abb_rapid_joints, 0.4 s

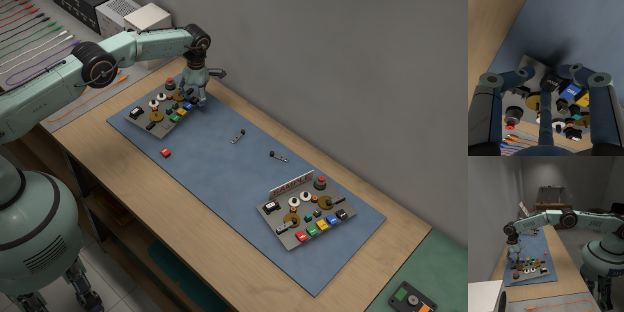R joints 96 75 34 7 73 162, -76 -703 897, 3 2 -100, -18 98 2, 39, tips 0 -26 146, 25 14 146, -25 14 147. Torso joints 310. Base. Camera -1022 118 2085, 43 -47 -77, -72 -69 2
MoveAbsJ [95.6,75.3,33.5,6.9,73.2,162.1], vmax, fine, tool0;
g_MoveTo 39.1;
Set_thumb [0.0,-26.2,146.4];
Set_index [24.8,13.5,146.4];
Set_middle [-24.6,13.9,146.7];
Set_torso [310.0];
Set_base [0.0,0.0,0.0];

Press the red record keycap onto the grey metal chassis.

MoveAbsJ [97.7,62.3,54.0,7.2,65.8,160.6], vmax, fine, tool0;
g_MoveTo 37.6;
Set_thumb [0.0,-26.5,146.5];
Set_index [23.7,12.7,146.3];
Set_middle [-23.3,13.4,146.8];
Set_base [0.2,0.0,0.0];
